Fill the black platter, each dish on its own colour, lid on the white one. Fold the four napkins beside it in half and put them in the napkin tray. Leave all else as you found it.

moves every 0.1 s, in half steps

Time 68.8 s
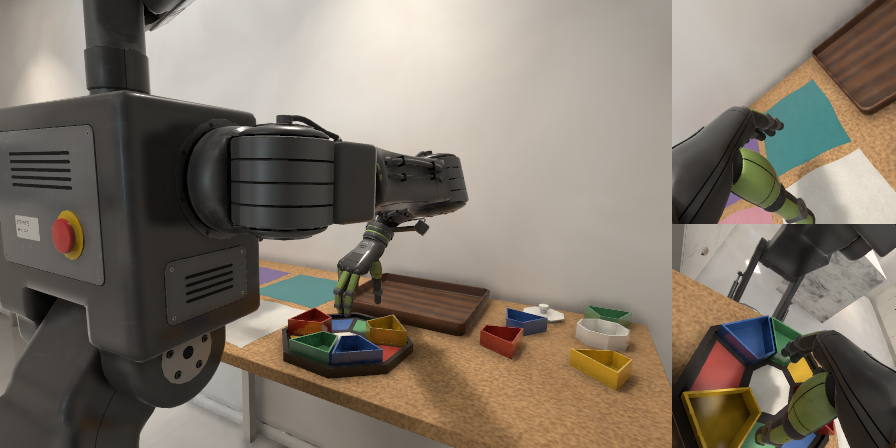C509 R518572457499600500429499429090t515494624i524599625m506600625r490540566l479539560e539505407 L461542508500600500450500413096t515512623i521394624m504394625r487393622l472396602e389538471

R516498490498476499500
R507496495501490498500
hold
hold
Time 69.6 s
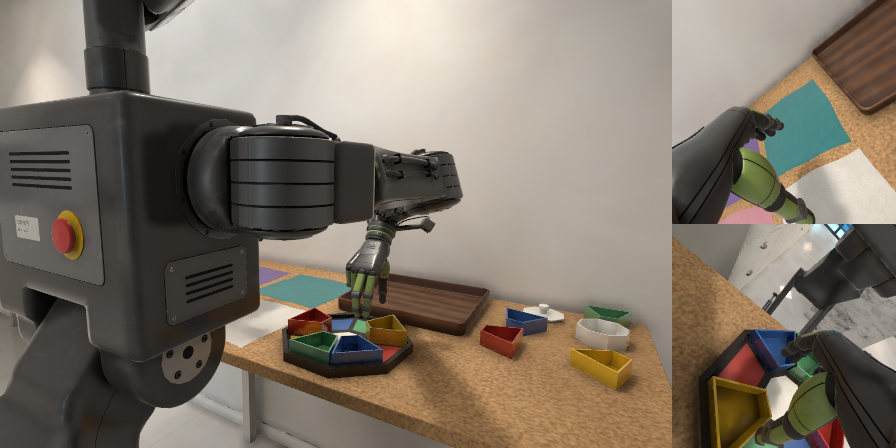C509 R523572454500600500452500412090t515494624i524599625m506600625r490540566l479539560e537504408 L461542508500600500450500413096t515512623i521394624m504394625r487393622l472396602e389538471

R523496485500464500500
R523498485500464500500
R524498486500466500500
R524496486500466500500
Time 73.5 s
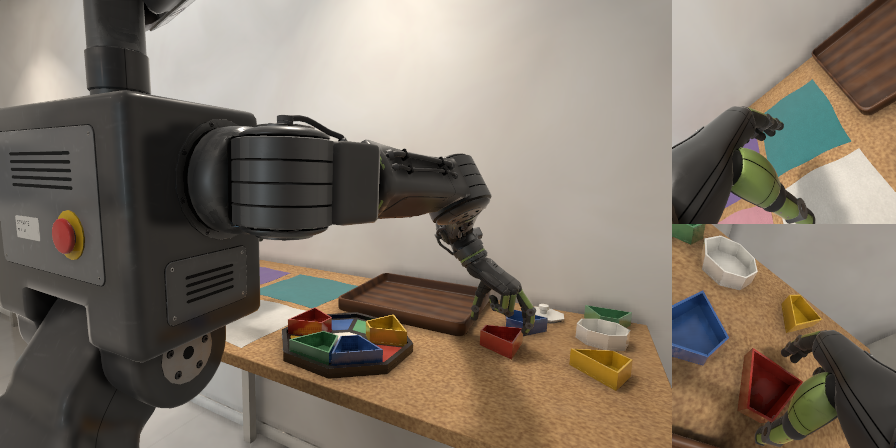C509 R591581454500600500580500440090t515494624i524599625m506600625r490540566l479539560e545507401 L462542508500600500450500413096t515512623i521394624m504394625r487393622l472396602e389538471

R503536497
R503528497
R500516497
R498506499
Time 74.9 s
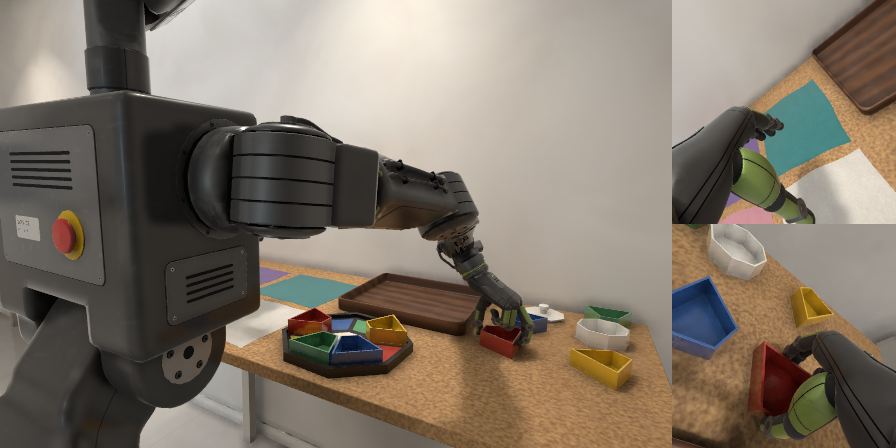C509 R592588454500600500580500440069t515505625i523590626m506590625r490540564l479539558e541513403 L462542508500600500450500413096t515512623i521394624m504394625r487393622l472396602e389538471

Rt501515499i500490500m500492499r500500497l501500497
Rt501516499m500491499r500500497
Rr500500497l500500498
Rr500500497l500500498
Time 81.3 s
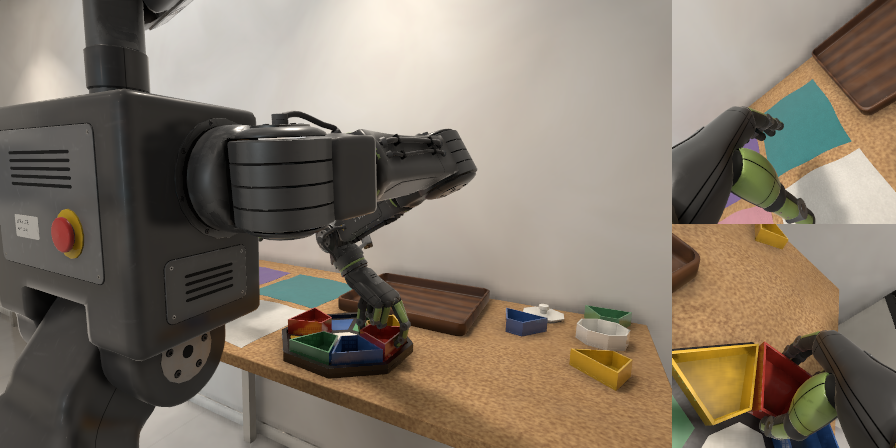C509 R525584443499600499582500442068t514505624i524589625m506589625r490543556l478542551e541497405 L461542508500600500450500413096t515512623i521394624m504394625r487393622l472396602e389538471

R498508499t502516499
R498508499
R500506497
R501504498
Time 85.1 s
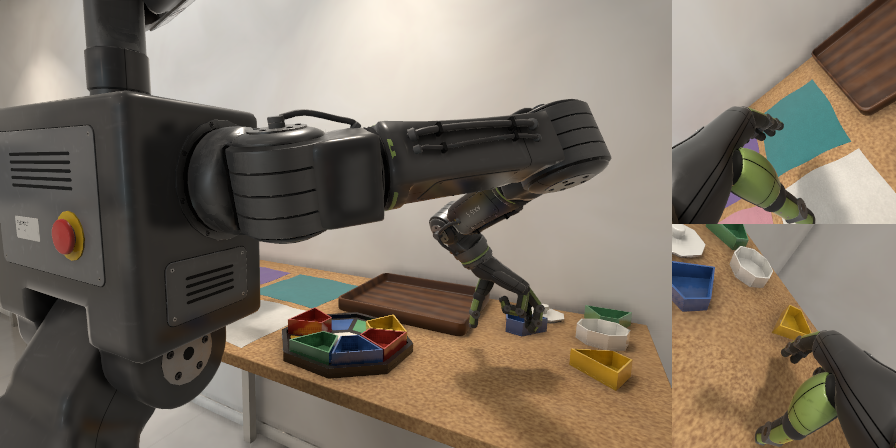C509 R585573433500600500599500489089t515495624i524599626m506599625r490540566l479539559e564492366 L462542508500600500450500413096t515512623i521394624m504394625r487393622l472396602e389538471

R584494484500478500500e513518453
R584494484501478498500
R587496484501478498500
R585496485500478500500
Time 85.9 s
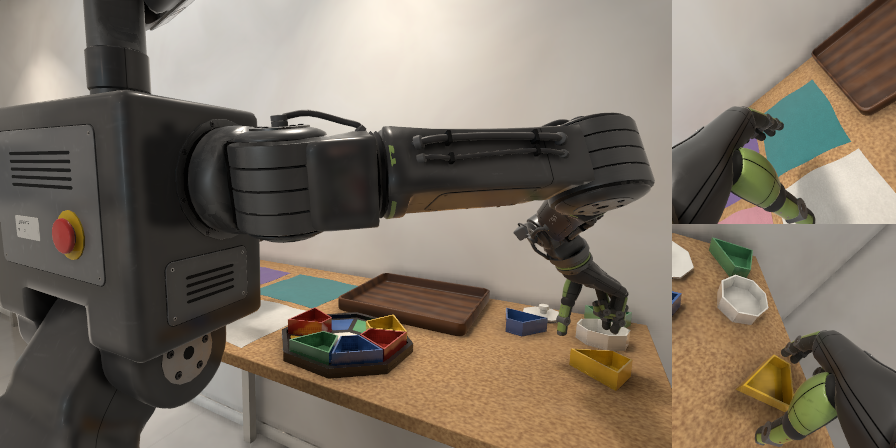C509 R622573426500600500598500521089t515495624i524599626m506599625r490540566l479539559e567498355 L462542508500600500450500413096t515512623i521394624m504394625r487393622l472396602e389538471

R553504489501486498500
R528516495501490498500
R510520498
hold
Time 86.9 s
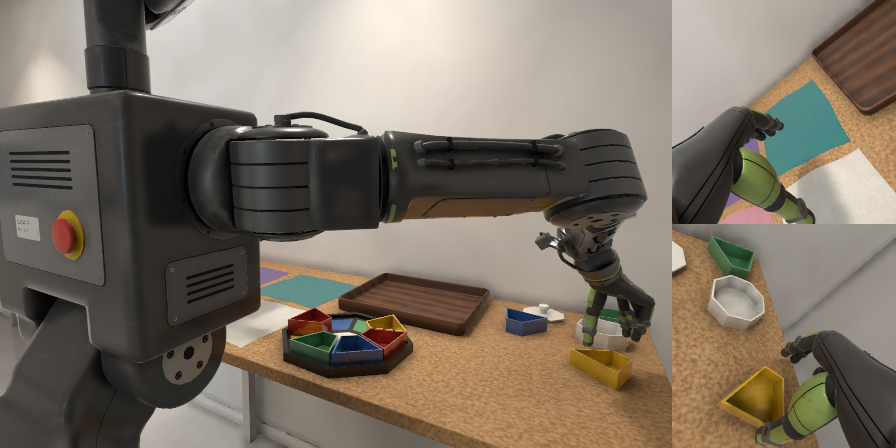C509 R630576425501600500596499528089t515495624i524599626m506599625r490540566l479539559e567501357 L462542507500600500450500413096t515512623i521394624m504394625r487393622l472396602e389538471

hold
hold
hold
R496506499
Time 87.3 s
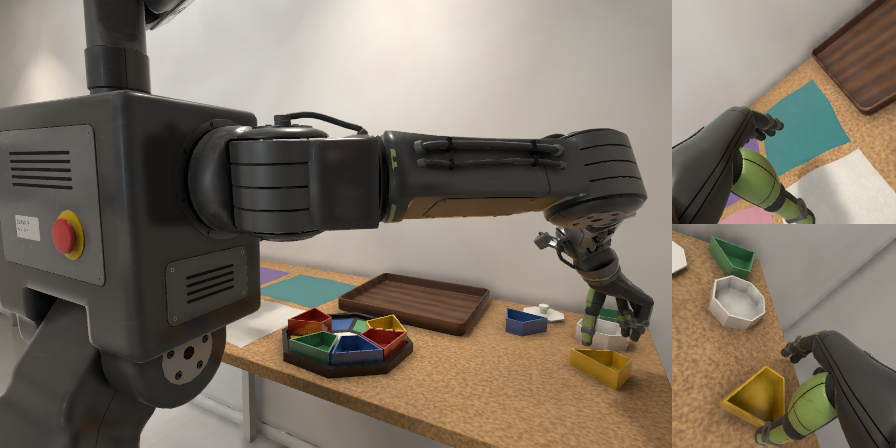C509 R630576425501600500596499528089t515495624i524599626m506599625r490540566l479539559e567501357 L462542507500600500450500413096t515512623i521394624m504394625r487393622l472396602e389538471

R496514499
R498524499499500502500
R498532499
R498536499500502500500
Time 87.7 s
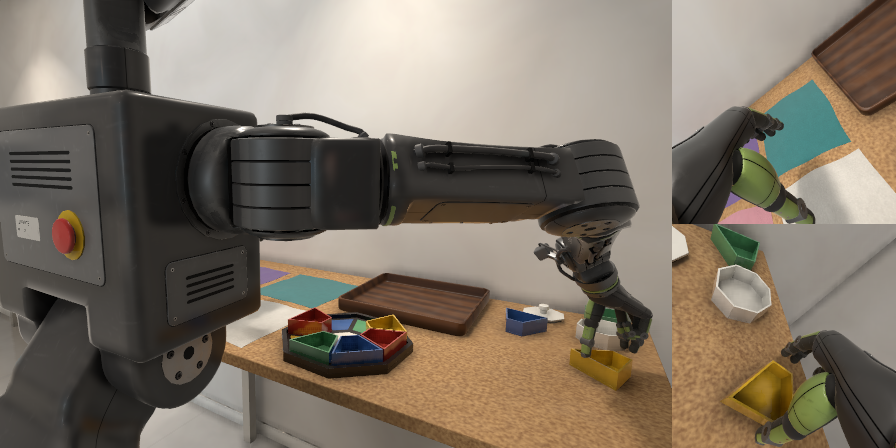C509 R630583425500600500596501528089t515495624i524599626m506599625r490540566l479539559e567504359 L462542508500600500450500413096t515512623i521394624m504394625r487393622l472396602e389538471

R498534499
R497524497
R496516499
hold
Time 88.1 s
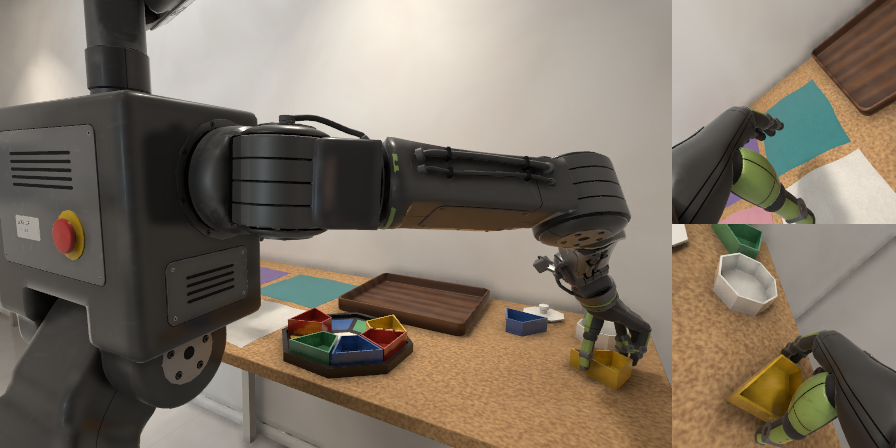C509 R630588425500600500596500527089t515495624i524599626m506599625r490540566l479539559e566507361 L462542507500600500450500413096t515512623i521394624m504394625r487393622l472396602e389538471

hold
hold
Rt500513500i500489500m500488500
hold
Rt500512500i500490500m500489500
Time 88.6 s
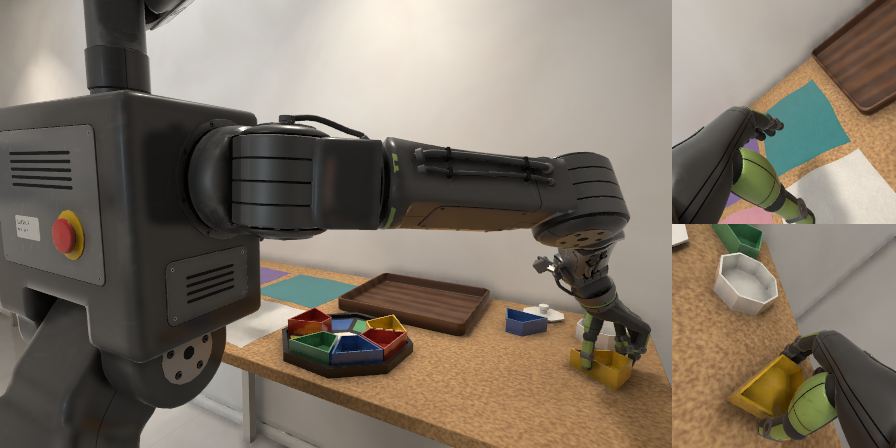C509 R630588425500600500596500527071t515504624i524590626m506590626r490540566l479539559e566507361 L462542507500600500450500413096t515512623i521394624m504394625r487393622l472396602e389538471

Rt499500500i500502500m501500500
Rt500506500i500499500m500498499r500500499l500500499
Rt500513500i500496500m500495499r500500497l500500498
Rt501517500i499493500m500492499l501500497
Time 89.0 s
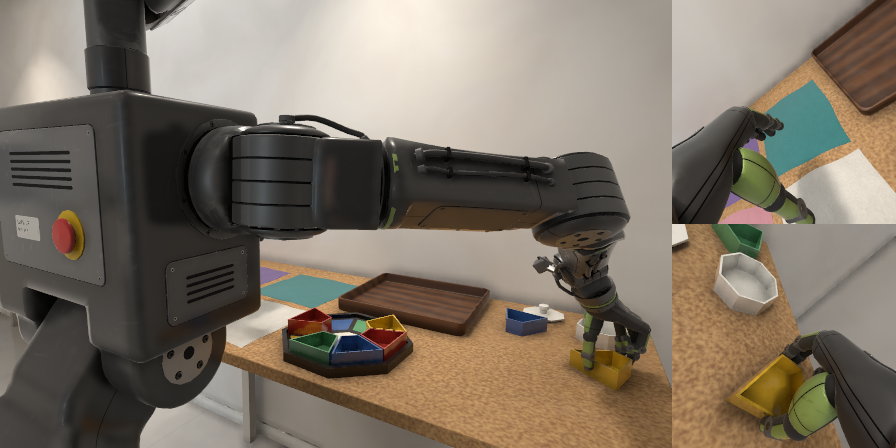C509 R630588425500600500596500527069t515505624i524590626m506590625r490540565l479539558e566507361 L462542507500600500450500413096t515512623i521394624m504394625r487393622l472396602e389538471

Rr500500497
Rt501517499i499492500m500490499r500500497l501501497
Rr500500497
Ri500492500r500500497l500500498
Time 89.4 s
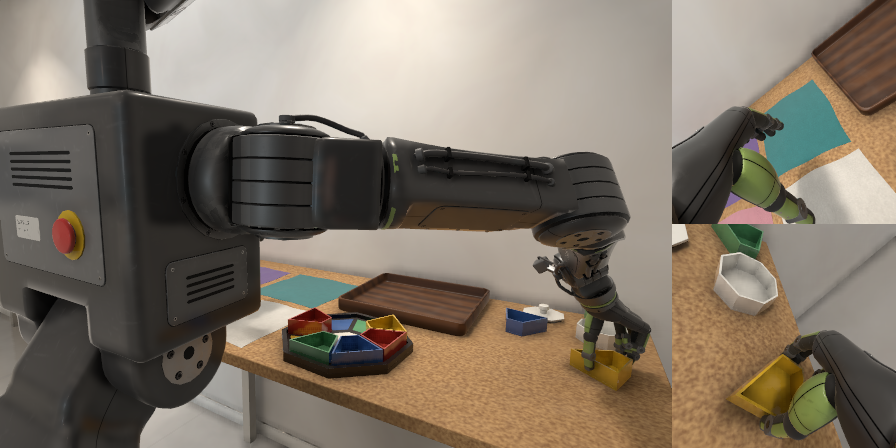C509 R630588425500600500596500527068t515506625i523590625m506590625r490540561l479540555e566507361 L462542507500600500450500413096t515512623i521394624m504394625r487393622l472396602e389538471

Rr500500497l500500498
hold
R497490497
R497476497r499501498l500501499
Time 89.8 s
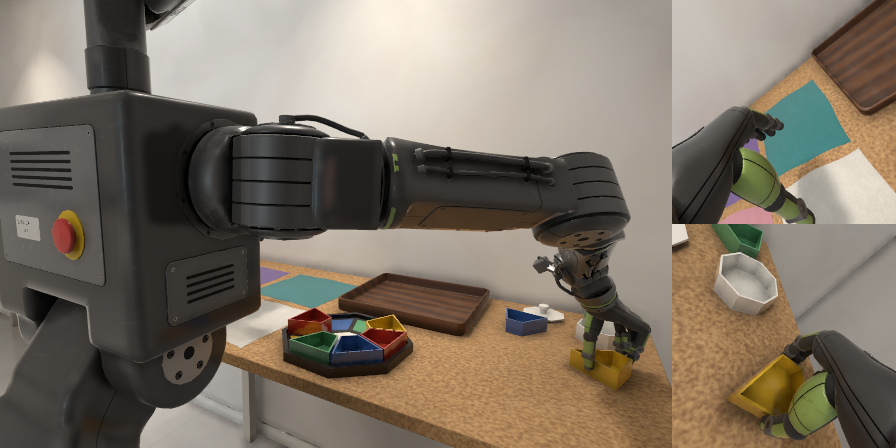C509 R630588425500600500596500527068t515506624i524589625m506589625r491540558l479540553e566507361 L462542508500600500450500413096t515512623i521394624m504394625r487393622l472396602e389538471

R498458499
R497444500
R492438501r500502499l500501499
R483436502
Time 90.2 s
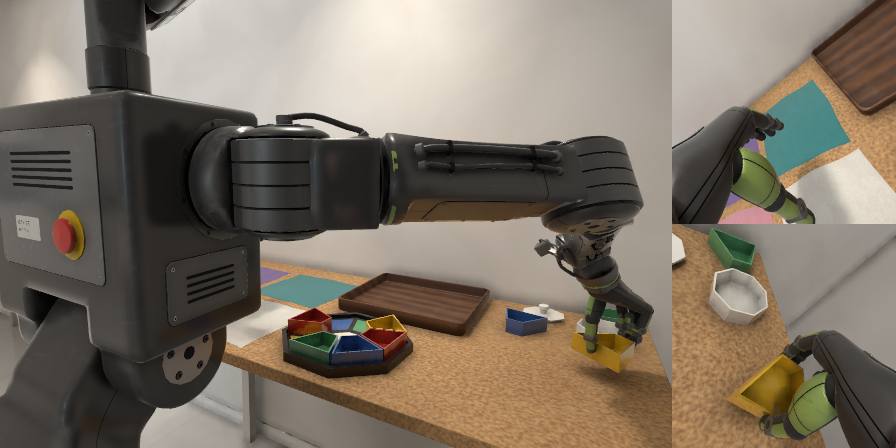C509 R630578425500600500596500527068t515506624i524589625m506589625r490541557l478541552e567502357 L462542507500600500450500413096t515512623i521394624m504394625r487393622l472396602e389538471

R468448504e502468486
R450470507500502500500
R434488510
R431496511500502500500
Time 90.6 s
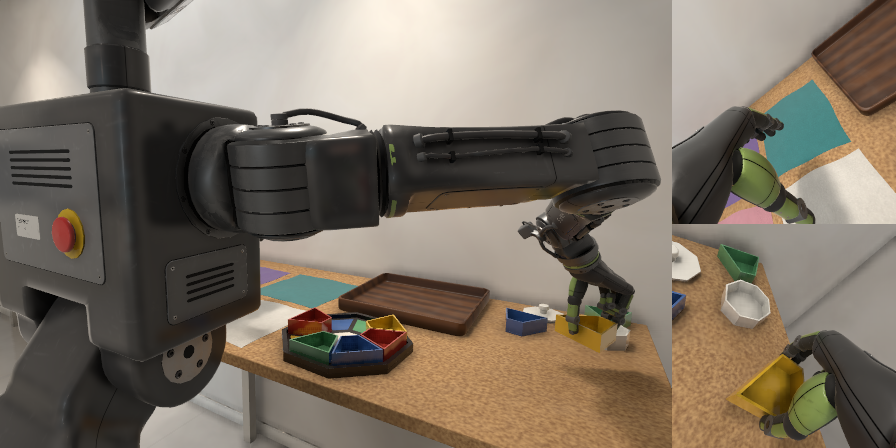C509 R620571427500600500596500526068t515506624i524589625m506589625r490542556l478542551e567497353 L462542508500600500450500413096t515512623i521394624m504394625r487393622l472396602e389538471

R431496511
R431498511
R431496511500502500500
R431496511
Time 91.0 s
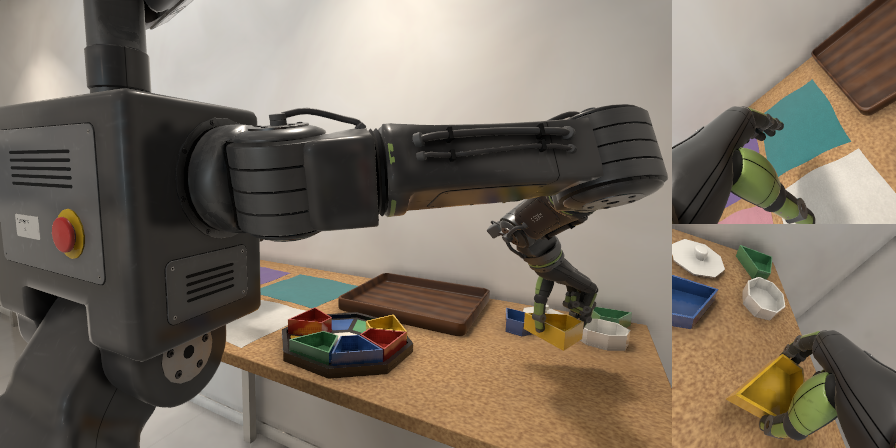C509 R606571429500600500597500525068t515506624i524589625m506589625r490542556l478542551e567496352 L462542507500600500450500413096t515512623i521394624m504394625r487393622l472396602e389538471

R430496512
R432496513499502502500
R432496513
R430498512
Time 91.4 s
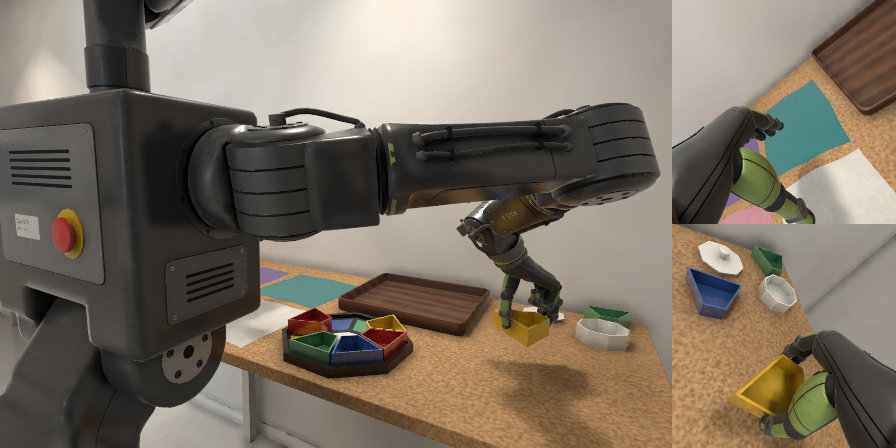C509 R591571432500600500597500524068t515506624i524589625m506589625r490542556l478542551e567495354 L462542508500600500450500413096t515512623i521394624m504394625r487393622l472396602e389538471

R431498511500502500500e495492527
R431496511
R433496512
R433496512
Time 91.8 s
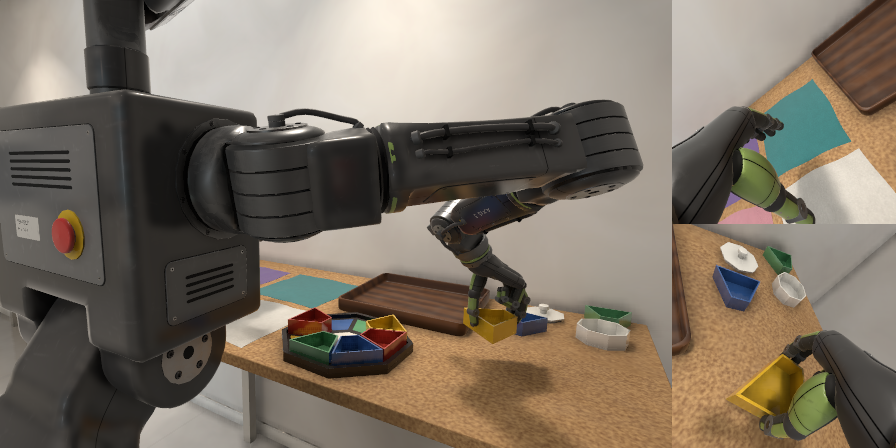C509 R577571435500600500597500523068t515506624i524589625m506589625r490542556l478542551e566494359 L462542508500600500450500413096t515512623i521394624m504394625r487393622l472396602e389538471

R433498509500502500500
R431498511
R431498511
R433496512499502502500
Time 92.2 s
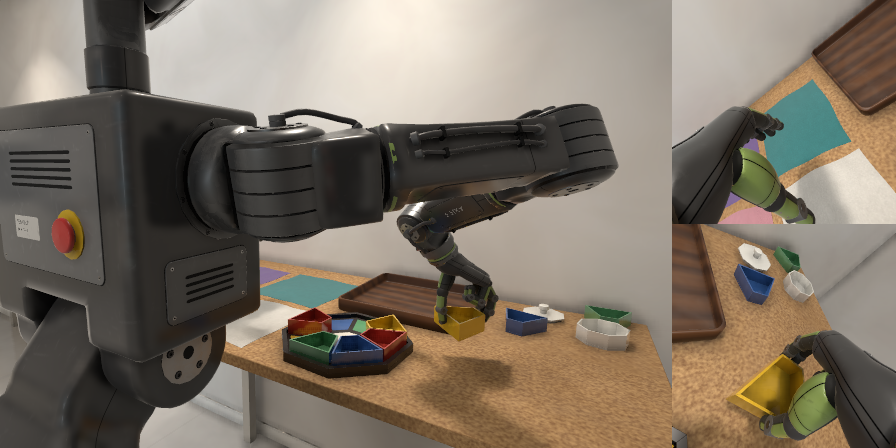C509 R563571438500600500598500522068t515506624i524589625m506589625r490542556l478542551e565494366 L462542508500600500450500413096t515512623i521394624m504394625r487393622l472396602e389538471

R433496512
R431496511500502500500e482496550
R433498509e480496549
R433498512
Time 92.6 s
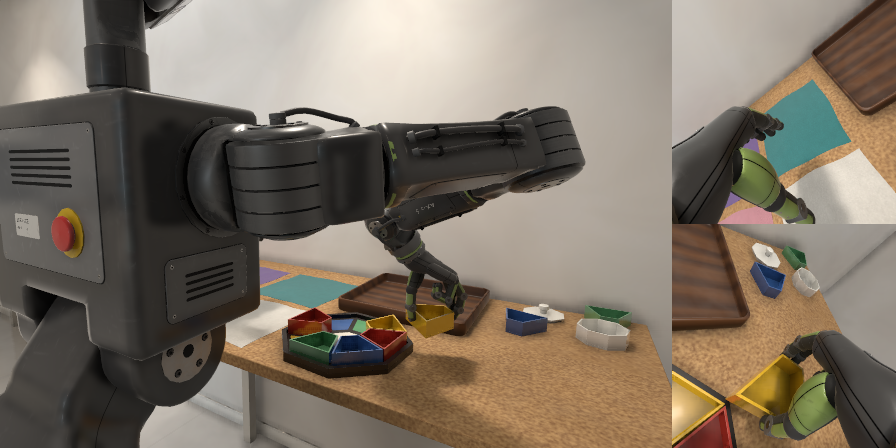C509 R548571440500600500598500520068t515506624i524589625m506589625r490542556l478542551e561493376 L462542508500600500450500413096t515512623i521394624m504394625r487393622l472396602e389538471

R433498512
R433496512500502500500
R433498509
R434498510
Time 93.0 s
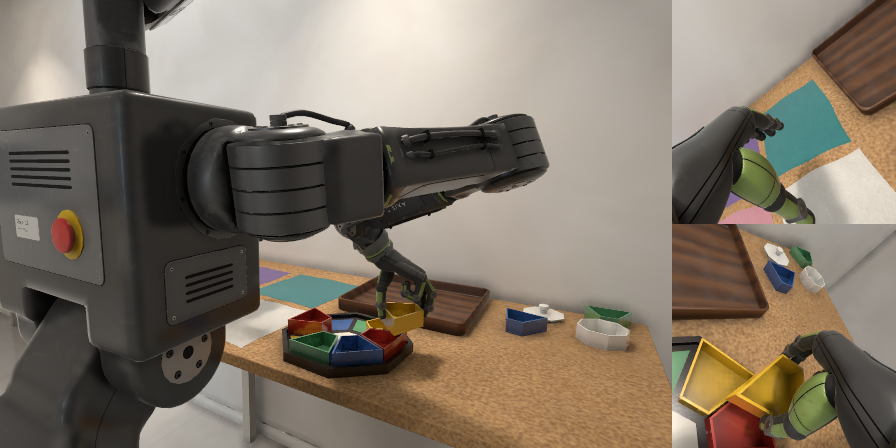C509 R534571443500600500598500519068t515506624i524589625m506589625r490542556l478542551e556494386 L462542508500600500450500413096t515512623i521394624m504394625r487393622l472396602e389538471

R433498509
R433496512500502500500
R434496510
R434498510499502502500
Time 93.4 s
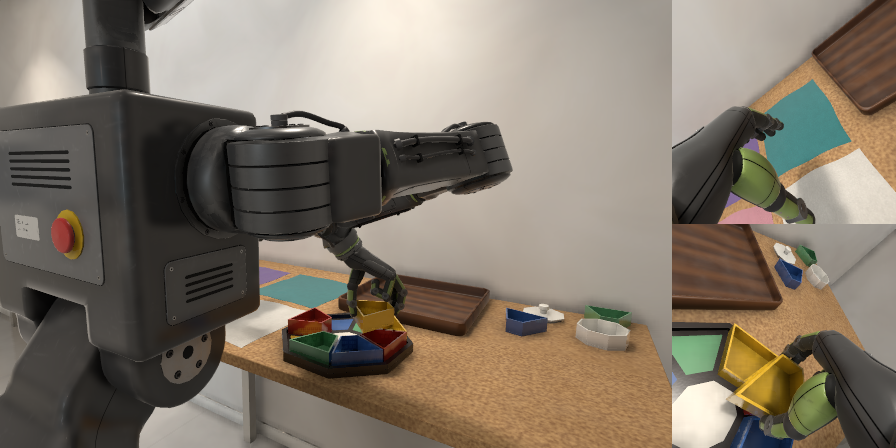C509 R520571446500600500598500518068t515506624i524589625m506589625r490542556l478542551e549495396 L461542508500600500450500413096t515512623i521394624m504394625r487393622l472396602e389538471

R433498509
R434498510500502500500e454502545
R434498510e445486548
R434496510e442482545
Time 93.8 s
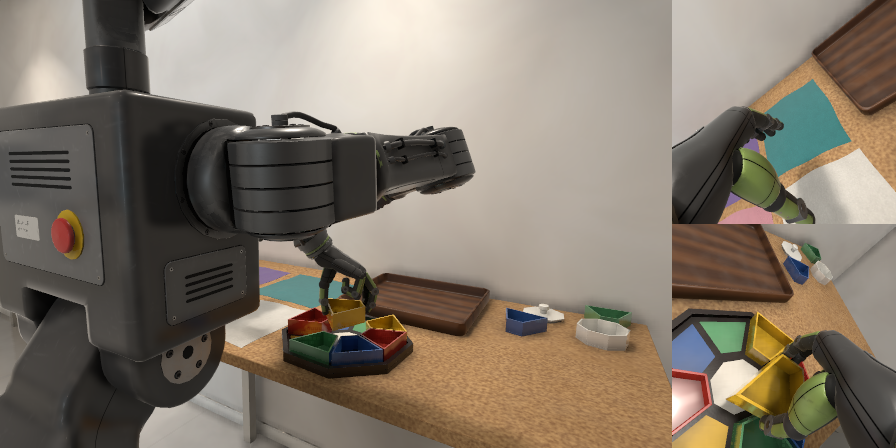C509 R506571449500600500599500517068t515506624i524589625m506589625r490542556l478542551e539495406 L461542508500600500450500413096t515512623i521394624m504394625r487393622l472396602e389538471

R434496510502502501500
R435498509
R438502508
R447506508
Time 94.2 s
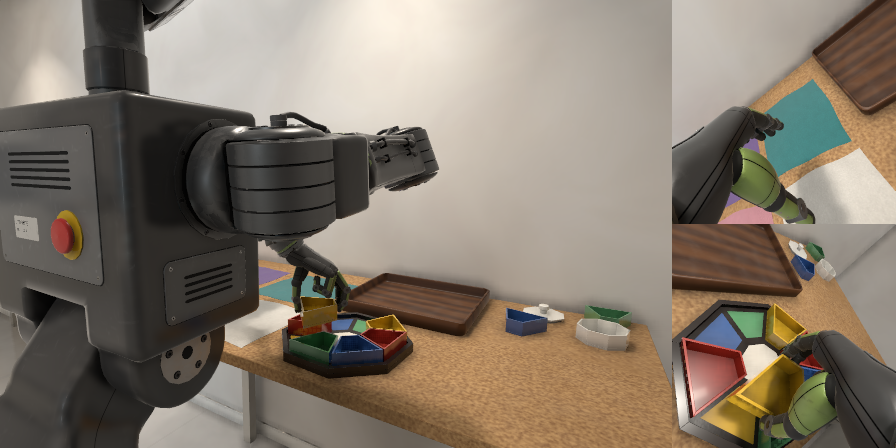C509 R492571452500600500599500516068t515506624i524589625m506589625r490542556l478542551e528496414 L461542508500600500450500413096t515512623i521394624m504394625r487393622l472396602e389538471

R465512505
R484520500
R497518497
hold
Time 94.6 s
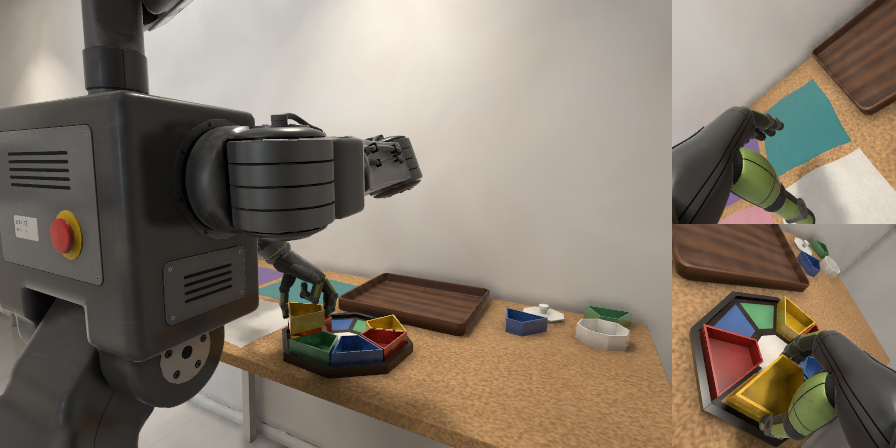C509 R487575452500600500599500516068t515506624i524589625m506589625r490542556l478542551e523499417 L461542508500600500450500413096t515512623i521394624m504394625r487393622l472396602e389538471

hold
hold
hold
R501498498500502500500
R501500498
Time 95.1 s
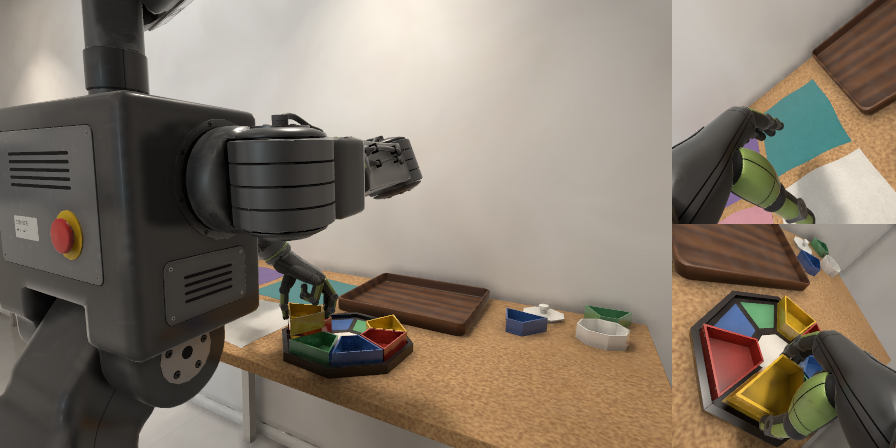C509 R487575453500600500599500515068t515506624i524589625m506589625r490542556l478542551e523499417 L461542508500600500450500413096t515512623i521394624m504394625r487393622l472396602e389538471

R500504500
R500506500
R499508502497500500500
R499508502
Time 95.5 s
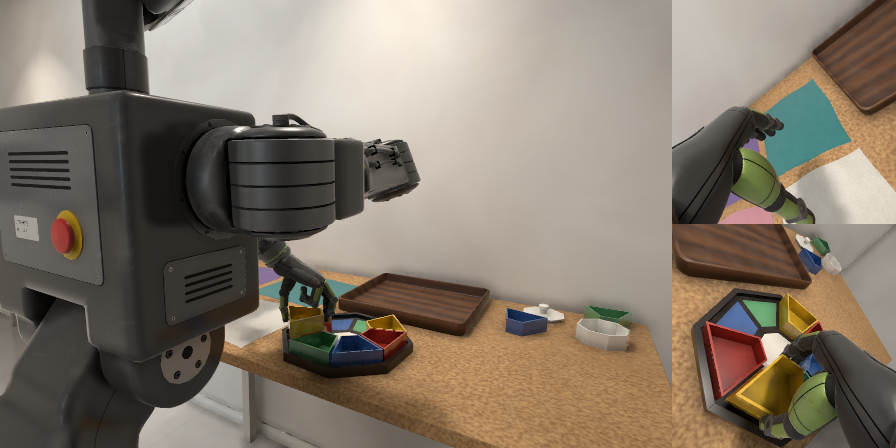C509 R486577453500600499599501515068t515506624i524589625m506589625r490542556l478542551e523500417 L461542508500600500450500413096t515512623i521394624m504394625r487393622l472396602e389538471

R498508499
R500508497e499514502
R500508497500502500500e500518500
R501508498e501518498 Le503502500
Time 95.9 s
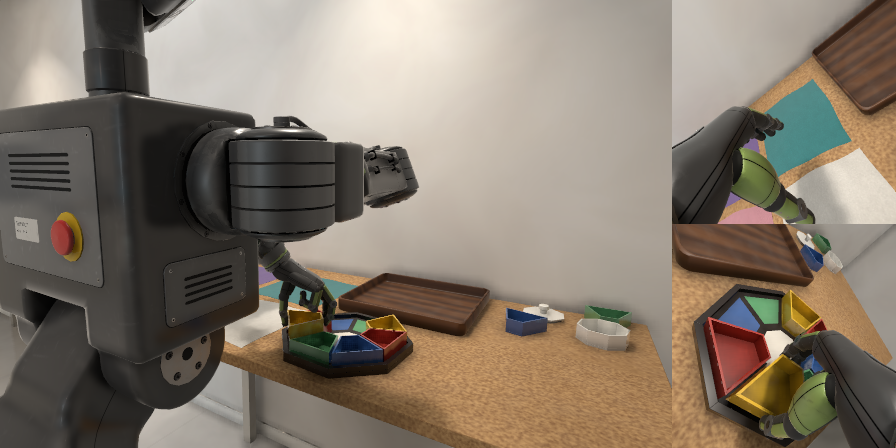C509 R486580453500600498599501514068t515506624i524589625m506589625r490542556l478542551e522503417 L461542508500600500450500413096t515512623i521394624m504394625r487393622l472396602e389538471

R501508498
R501508498
R501510496
R500510497
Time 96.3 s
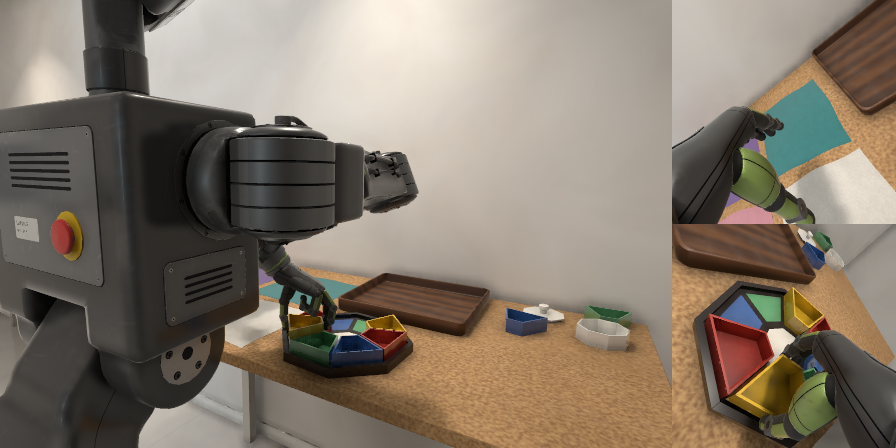C509 R486582453500600498599501514068t515506624i524589625m506589625r490542556l478542551e522505417 L461542508500600500450500413096t515512623i521394624m504394625r487393622l472396602e390538471

R500510497e501516498
R500508497e503522497
R501508498e501512498
R501508498e501510498
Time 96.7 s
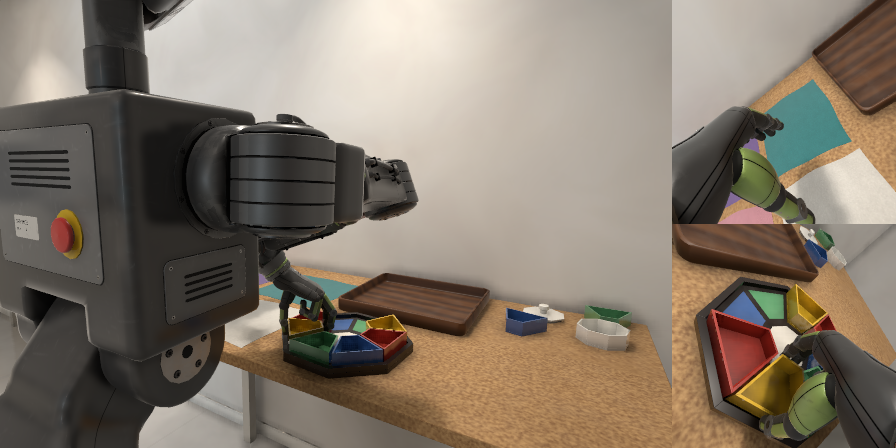C509 R486585453500600498599501514068t515506624i524589625m506589625r490542556l478542551e522508417 L461542508500600500450500413096t515512623i521394624m504394625r487393622l472396602e390538471

R500508497t502516499i500492500m499490499r500501499e501510498
R500506497e496504502
hold
hold
